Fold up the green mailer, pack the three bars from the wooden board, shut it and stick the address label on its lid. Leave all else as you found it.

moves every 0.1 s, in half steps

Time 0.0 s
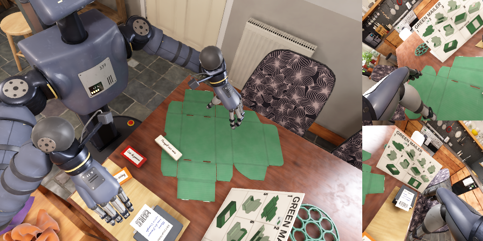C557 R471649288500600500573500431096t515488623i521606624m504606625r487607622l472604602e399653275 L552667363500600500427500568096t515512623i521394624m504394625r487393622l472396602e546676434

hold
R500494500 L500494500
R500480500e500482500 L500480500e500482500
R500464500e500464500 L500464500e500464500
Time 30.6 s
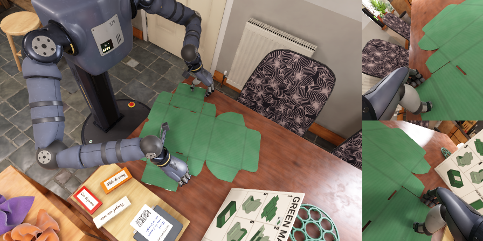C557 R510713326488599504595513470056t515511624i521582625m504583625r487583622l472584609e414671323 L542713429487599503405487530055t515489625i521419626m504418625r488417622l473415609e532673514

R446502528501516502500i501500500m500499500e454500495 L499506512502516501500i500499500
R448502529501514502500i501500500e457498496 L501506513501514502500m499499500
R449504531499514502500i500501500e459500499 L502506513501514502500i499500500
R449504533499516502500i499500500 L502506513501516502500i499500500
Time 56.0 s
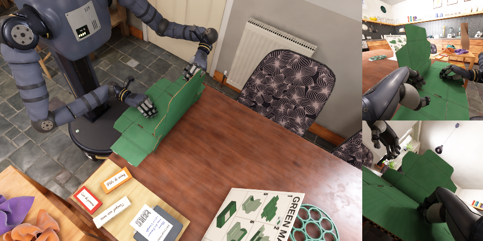C557 R488715398568562461553422468000t512551620i522551626m503555628r487550623l472549609e381699371 L522694435443577470489529595028t515474625i521431626m504432626r487431622l473430609e494691521

L467516463501524452500t500491498i500506499m500504499r500507500l500505500
L466518459501524452500t500497500i500504500m500504500l500503500
L463520454501524454500t500496500i500505500m500505500r500506500l500505500
L460522443499524454500t500498500i500504500m500504500r500506500l500505500
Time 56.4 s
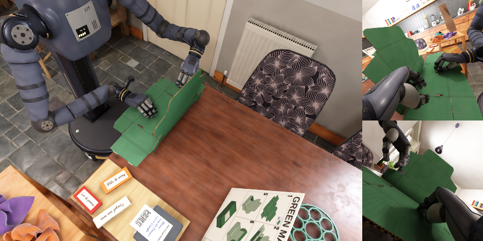C557 R488715398568562461553422468000t512551620i522551626m503555628r487550623l472549609e381699371 L514698427469593479517527595018t515470624i521436625m504436625r487438622l473436609e495691518

L459528432499524454500t500496500i500505500m500505500r500506499l500505500
L460534420499522460500t500496500i500505500m500505500r500506499l500505500
L464540415501516469500t500496500i500505500m500505500r500506500l500505500
L476550416501512475500t500496500i500505500m500505500l500505500
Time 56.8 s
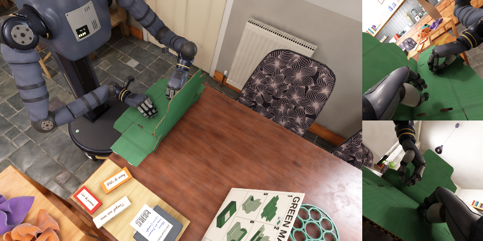C557 R488715398568562461553422468000t512551620i522551626m503555628r487550623l472549609e381699371 L506705410494598482538519590008t515465624i521442625m504442625r487446622l473442609e495692508

R501530498 L487560428499508483500t500496500i500505500m500505500r500504500l500505500
R496504501 L496554457498504491500t500496500i500505500m500505500l500504500
R488478505m501492496r501497499e496496493 L502542486t500496500i500505500m500505500
R470460517500500500500t503495502i499498499m501496497r500502500l500503500e489496495 L502538501t499496500
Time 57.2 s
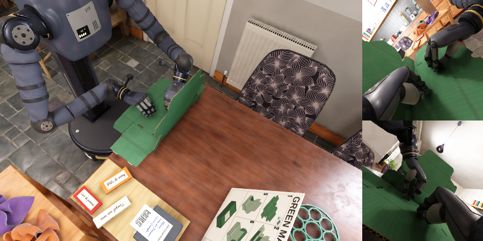C557 R486712399567564462555423468000t512548622i521548625m503552627r487547621l472549609e381699370 L506713402500598481542518589000t517458624i521447626m504448626r487449622l473447609e493694501

R456454525497500497500t504494502i500503500m501500498r500505500l500505500e479500500 L499548502m500501499
R447468526497500497500t503483503i501514501m500508500r500512500l500515501e471504506 L499550498t500493498i499508497m500503499
R445482526499500496500t504491503i500508502m500502499r500506500l500505500e466506509 Lt502483493i499515494m501506497
R442490527499502496500t503485502i500513500m500506498r500511500l501507499e463506512 Lt503473486i498521491m501509496
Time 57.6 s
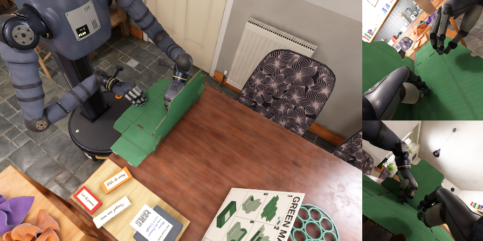C557 R473705406569561460553421470005t515537624i521557627m504557626r487557621l472559610e375699371 L506713402500598479542518589000t516454623i522448626m504451625r487449621l473447609e492694502

R441496531497502495500t501497500i499503499m500502499r500503500l501502499e465506515 Lt504473485i498520490m501509495
R445508532497500495500t500490500i500510499m500511500r500509500l500510500 Li497519491
R452524528497500495500t500497501i500503500m500504501r500502500l500504500 Lm500507496
R478546510t500490500i500510500m500511500r500510500l500510500
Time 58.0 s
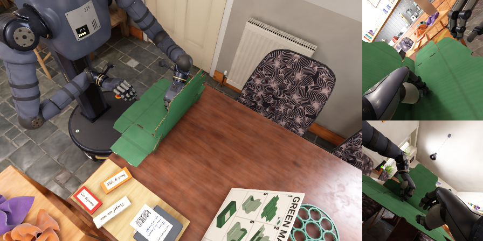C557 R461707413571557459549418471021t515529625i521564626m504564626r487564621l472566609e367700375 L506713402499598479542520589000t514454622i522451625m504451624r487449621l473447609e492694501

R506560493t500485500i500515500m500514500r500514500l500513500
R534544474t500481500i500519500m500515500r501514501l499519500 L501546504
R550522464m500513500r500513500l500514500e528496483
R539508474r500508500
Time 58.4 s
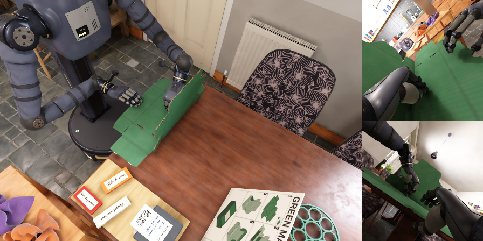C557 R467714409571557458549418472055t515512625i521582626m504580626r488580622l472585609e369700374 L506713401499598479542520589000t513453622i522451625m504451624r487449621l473447609e492694501

hold
hold
Rr500501500
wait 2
R505504495
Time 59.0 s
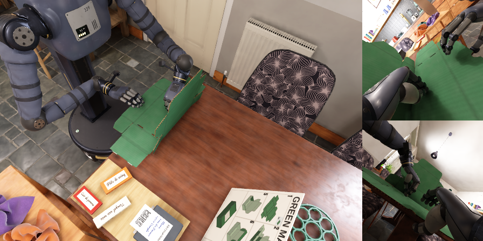C557 R468715408571557458549418471060t515509625i521584626m504584625r487585622l472587609e370700373 L506713401499598478542520589000t513453622i522451625m504451624r487449621l473447609e492694501

R506504493
R506504493
hold
hold
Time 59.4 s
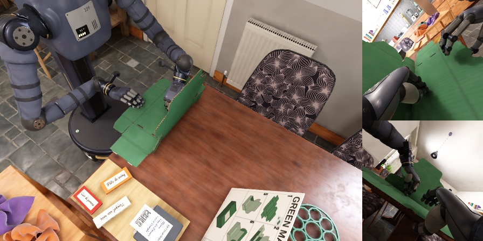C557 R469715408571557458549418471060t515509625i521584626m504584625r487585622l472587609e370700373 L506713401499598478542520589000t513453622i522451625m504451624r487449621l473447609e492694501

R515482490
R525460484
R523448484
R519444485
